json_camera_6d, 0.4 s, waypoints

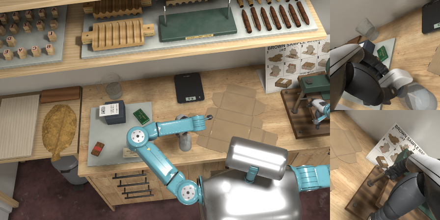R 694 28 1520, 8 53 84, -9 -84 54, 96, tips 15 -12 123, 21 106 124, 4 106 125. L 99 93 1665, 8 53 84, 70 58 -43, 18, tips 15 -31 124, 21 -64 125, 4 -64 125. Base. Camera 1676, -8 -53 -84
{"right": {"position": [0.694, 0.028, 1.520], "rotation": [-0.993, 0.120, 0.020, -0.091, -0.840, 0.536], "gripper": 0.096, "thumb": [0.015, -0.012, 0.123], "index": [0.021, 0.106, 0.124], "middle": [0.004, 0.106, 0.125]}, "left": {"position": [0.099, 0.093, 1.665], "rotation": [0.712, -0.623, 0.324, 0.697, 0.575, -0.428], "gripper": 0.018, "thumb": [0.015, -0.031, 0.124], "index": [0.021, -0.064, 0.125], "middle": [0.004, -0.064, 0.125]}, "base": [0.000, 0.000, 0.000]}

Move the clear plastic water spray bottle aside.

{"right": {"position": [0.694, 0.028, 1.520], "rotation": [-0.993, 0.120, 0.020, -0.091, -0.839, 0.536], "gripper": 0.096, "thumb": [0.015, -0.012, 0.123], "index": [0.021, 0.106, 0.124], "middle": [0.004, 0.106, 0.125]}, "left": {"position": [0.089, 0.060, 1.653], "rotation": [0.719, -0.615, 0.324, 0.691, 0.582, -0.428], "gripper": 0.004, "thumb": [0.018, -0.055, 0.114], "index": [0.020, -0.046, 0.119], "middle": [0.004, -0.055, 0.121]}, "base": [0.000, 0.001, 0.000]}
